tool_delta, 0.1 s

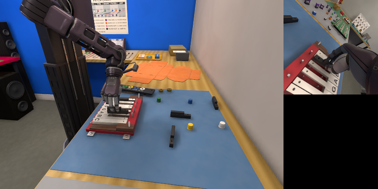R -103 306 490, -1 100 0, -13 0 -99, 7, tips 12 28 104, 20 47 106, 5 48 105, -8 35 47, -18 35 43. Base. Camera 374, -1 46 89, 100 2 0

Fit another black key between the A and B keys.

R499500506500500501493t502514495i498492497m500493497r500500500l500500500
